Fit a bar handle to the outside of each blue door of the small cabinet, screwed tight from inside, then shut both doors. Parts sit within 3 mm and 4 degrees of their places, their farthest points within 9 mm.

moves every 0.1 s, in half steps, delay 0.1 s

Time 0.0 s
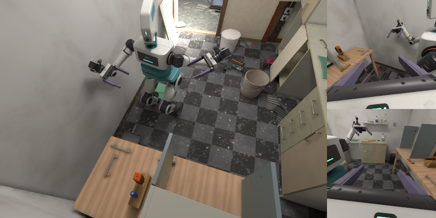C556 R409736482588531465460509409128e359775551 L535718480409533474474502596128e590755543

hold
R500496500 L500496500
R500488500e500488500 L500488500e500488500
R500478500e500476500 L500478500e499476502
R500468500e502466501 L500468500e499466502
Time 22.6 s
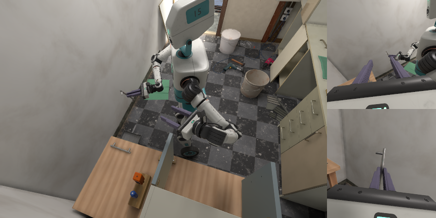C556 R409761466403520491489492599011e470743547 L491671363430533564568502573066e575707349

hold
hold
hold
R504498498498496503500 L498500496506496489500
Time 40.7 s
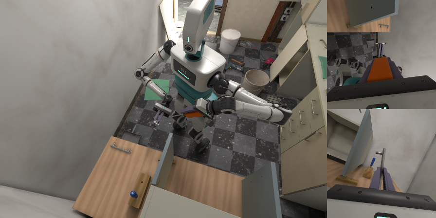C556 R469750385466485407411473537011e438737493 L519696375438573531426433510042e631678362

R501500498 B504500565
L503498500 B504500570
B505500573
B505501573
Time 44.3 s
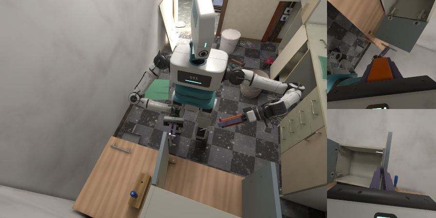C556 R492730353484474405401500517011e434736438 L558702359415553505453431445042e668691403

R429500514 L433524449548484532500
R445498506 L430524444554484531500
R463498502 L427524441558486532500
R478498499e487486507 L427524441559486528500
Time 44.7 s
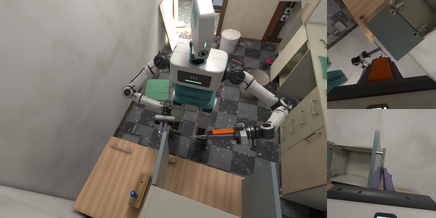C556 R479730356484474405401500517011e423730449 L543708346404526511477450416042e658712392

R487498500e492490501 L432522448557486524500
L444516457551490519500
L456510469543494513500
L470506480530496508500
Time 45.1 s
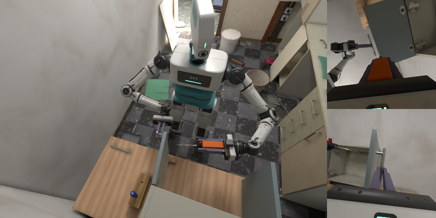C556 R476730356484474405401500517011e421728450 L529713335401504510489486402042e644727385

L481504488518498503500
L489500494510500503500
L495498496506500502500
hold
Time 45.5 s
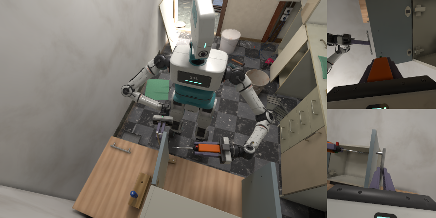C556 R476730356484473405401500517011e421728450 L525714333400499510490499400042e639730383

L500500500
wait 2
R497498485 L496498499501502498500
R494498468 L491498495501506498500
R494498455 L488498493498506499500
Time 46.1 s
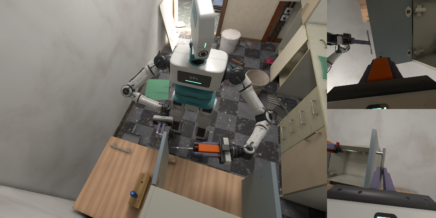C556 R476730353484473405401500517011e422728448 L524714333401499511489500401042e637730382

R495498448 L489498494498506499500
R496496446500502500500 L488500496500506500500
R498498453 L489498494500506500500
R504498468e511494476 L489498494500506500500
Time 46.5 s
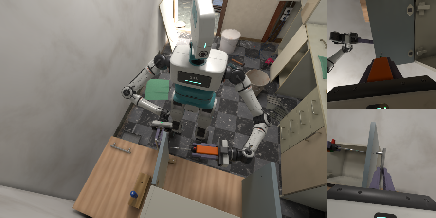C556 R475729342483473405402500518011e425728443 L521714331401499516484500401042e632730378

R509500482 L491498495500506497500
R509500492 L492500497500504497500
R505498496 L494498495500502500500
R503498500 L495498496500502500500
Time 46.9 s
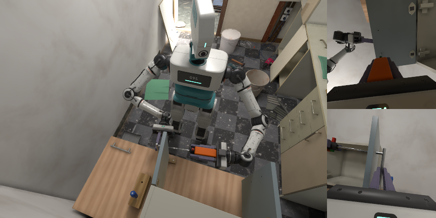C556 R476730338483473405402500518011e426728440 L519714330402500520480500402042e629729376

L496498499500502500500
hold
hold
hold
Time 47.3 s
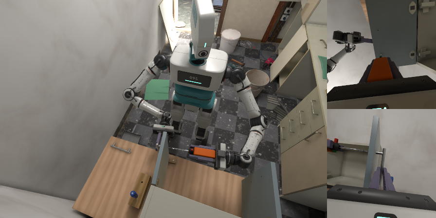C556 R476729338483474405402500518011e426728440 L518714329402500521479500402042e628729375

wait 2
L490500503500502500500
R501498498 L481500505
L479498504
L484498505
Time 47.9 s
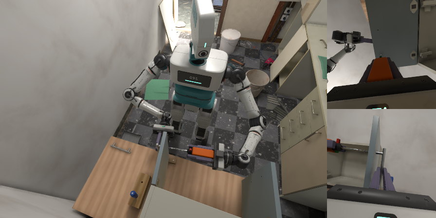C556 R476729338483474405402500518011e426728440 L516714330402499522478500402042e626729375

L486498505
L486500505
R500500503 L490500503
R502500504 L496498502
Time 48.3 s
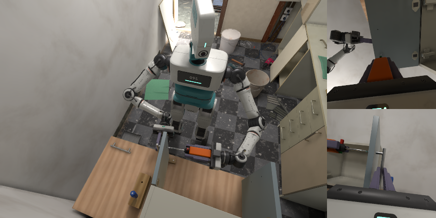C556 R476729338483473405402500518011e426728440 L513714331402499522478500402042e624729374

R500498503
R500496500 L500498500
R500496497
R500498497
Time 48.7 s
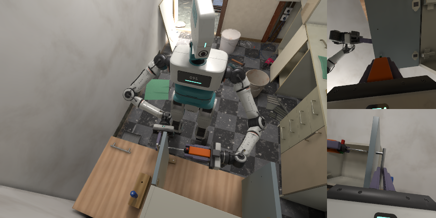C556 R476729338483474405402500518011e426728440 L512714331402499521479500402042e624729374

R500500497
R500502497
R500502500
R500502503
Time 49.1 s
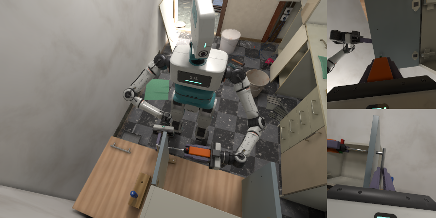C556 R476729337483473405402500518011e426728439 L512714331402499521479500402042e624729374

R502502504
R502500504
R502498504
R500496503
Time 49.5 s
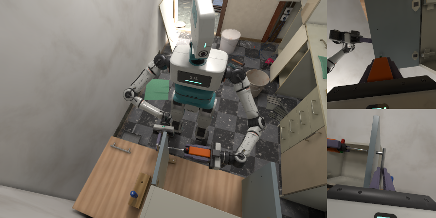C556 R477730338483474405402500518011e426728440 L512714331402499521479500402042e624729374

R500496500
R501496498 L499498502
R508498499500496500500 L494500505
R516500499502494501500 L488500509498502499500
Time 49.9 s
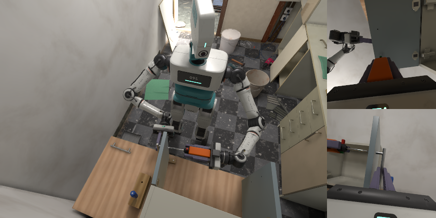C556 R477729338483474405402501518011e426728440 L512714331402499521479500402042e624729374

R526500499502492501500 L483500512
R534500501500490503500 L478500516500504500500
R540500500501488506500 L475502519
R544500499504484505500 L473502522
